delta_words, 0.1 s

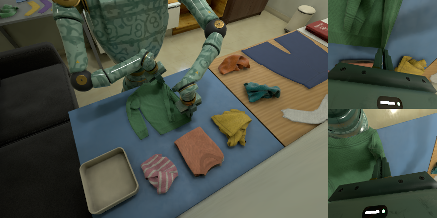R 1 686 660, 39 90 19, 80 -43 41, 3. L 144 685 434, 21 98 1, 87 -19 45, 5. Base. Camera 746, 2 83 56, 100 -2 0

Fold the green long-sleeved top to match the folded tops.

R left 5 down 11 near 2 tipaway 1 tipright 2 close 3 L left 11 down 12 near 5 tipright 4 open 2 B500500500
